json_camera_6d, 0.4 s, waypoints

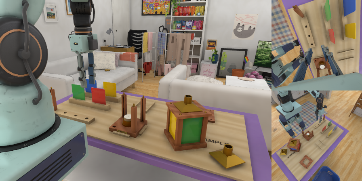R -195 -40 782, 0 94 34, 42 -31 85, 40. Base. Camera 406, 0 -94 -34
{"arm": {"position": [-0.195, -0.040, 0.782], "rotation": [-0.908, -0.144, 0.394, 0.420, -0.313, 0.852], "gripper": 0.040}, "base": [0.000, 0.000, 0.000]}

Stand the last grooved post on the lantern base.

{"arm": {"position": [-0.347, -0.050, 0.812], "rotation": [-0.907, -0.145, 0.395, 0.421, -0.313, 0.851], "gripper": 0.040}, "base": [0.000, 0.000, 0.000]}
